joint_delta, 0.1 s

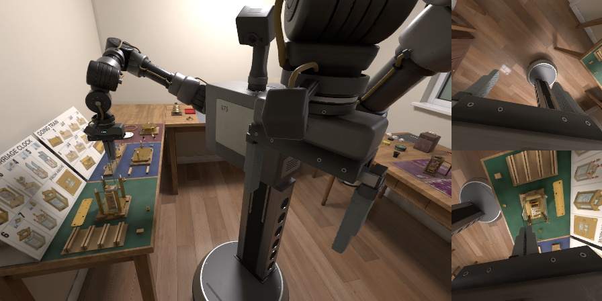R joints 127 45 -121 120 -74 20 -79, 456 -318 252, 0 0 -100, 87 -49 0, 2. L joints -16 147 34 103 -80 53 134, 425 376 478, 0 0 -100, 0 -100 0, 110. Torso joints 739. Base. Camera 618 461 647, -61 -64 -46, -74 67 5

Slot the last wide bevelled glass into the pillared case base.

R493511499505508488498501 B500500500
